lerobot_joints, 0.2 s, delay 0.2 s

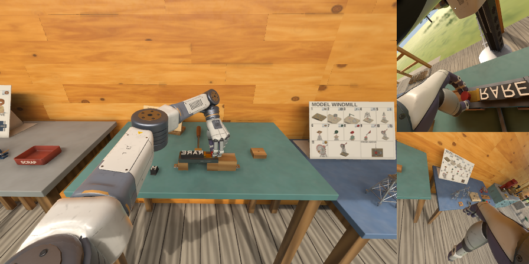R joints 118 45 -77 98 -95 98 -128, 538 -198 332, 0 0 -100, 100 0 0, 96, tips 15 -12 123, 21 106 124, 4 106 125, -13 107 122, -28 104 102. L joints 96 42 -101 37 131 -109 -116, 590 404 76, -1 0 -100, 44 90 0, 19, tips 14 -29 124, 24 -63 125, 6 -63 126, -11 -43 56, -22 -41 51. Torso joints 592. Head 42 28. Camera 118 62 482, 65 59 -47, 67 -74 0
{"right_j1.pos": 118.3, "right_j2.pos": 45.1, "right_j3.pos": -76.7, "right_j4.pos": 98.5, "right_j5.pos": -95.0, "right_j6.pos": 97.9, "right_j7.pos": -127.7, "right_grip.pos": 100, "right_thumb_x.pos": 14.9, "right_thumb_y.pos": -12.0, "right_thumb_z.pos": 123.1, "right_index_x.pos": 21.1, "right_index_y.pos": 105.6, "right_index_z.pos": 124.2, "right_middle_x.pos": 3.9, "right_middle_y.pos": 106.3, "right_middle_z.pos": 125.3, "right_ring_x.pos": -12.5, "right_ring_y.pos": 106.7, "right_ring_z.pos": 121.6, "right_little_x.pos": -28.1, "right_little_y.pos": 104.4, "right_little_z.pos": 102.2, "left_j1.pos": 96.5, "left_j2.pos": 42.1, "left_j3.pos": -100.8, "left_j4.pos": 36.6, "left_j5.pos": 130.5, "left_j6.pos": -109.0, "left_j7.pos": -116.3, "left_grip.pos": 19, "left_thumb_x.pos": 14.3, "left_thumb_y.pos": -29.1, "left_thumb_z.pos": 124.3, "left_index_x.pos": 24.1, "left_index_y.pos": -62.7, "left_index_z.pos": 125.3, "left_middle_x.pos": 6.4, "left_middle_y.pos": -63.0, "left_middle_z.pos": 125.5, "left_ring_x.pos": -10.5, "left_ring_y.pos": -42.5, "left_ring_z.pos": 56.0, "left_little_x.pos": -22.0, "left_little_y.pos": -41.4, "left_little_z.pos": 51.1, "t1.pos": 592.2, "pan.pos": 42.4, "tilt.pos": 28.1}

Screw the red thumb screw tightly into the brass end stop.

{"right_j1.pos": 118.2, "right_j2.pos": 45.3, "right_j3.pos": -76.7, "right_j4.pos": 98.7, "right_j5.pos": -95.1, "right_j6.pos": 97.8, "right_j7.pos": -127.6, "right_grip.pos": 100, "right_thumb_x.pos": 14.9, "right_thumb_y.pos": -12.0, "right_thumb_z.pos": 123.1, "right_index_x.pos": 21.1, "right_index_y.pos": 105.6, "right_index_z.pos": 124.3, "right_middle_x.pos": 3.9, "right_middle_y.pos": 106.3, "right_middle_z.pos": 125.3, "right_ring_x.pos": -12.6, "right_ring_y.pos": 106.7, "right_ring_z.pos": 121.6, "right_little_x.pos": -28.1, "right_little_y.pos": 104.4, "right_little_z.pos": 102.2, "left_j1.pos": 100.4, "left_j2.pos": 60.6, "left_j3.pos": -101.4, "left_j4.pos": 65.5, "left_j5.pos": 130.0, "left_j6.pos": -76.8, "left_j7.pos": -71.0, "left_grip.pos": 32, "left_thumb_x.pos": 15.3, "left_thumb_y.pos": -24.0, "left_thumb_z.pos": 124.4, "left_index_x.pos": 24.2, "left_index_y.pos": -69.6, "left_index_z.pos": 125.3, "left_middle_x.pos": 6.4, "left_middle_y.pos": -68.9, "left_middle_z.pos": 125.6, "left_ring_x.pos": -10.5, "left_ring_y.pos": -42.0, "left_ring_z.pos": 59.5, "left_little_x.pos": -21.5, "left_little_y.pos": -39.9, "left_little_z.pos": 54.1, "t1.pos": 593.5, "pan.pos": 42.3, "tilt.pos": 28.1}
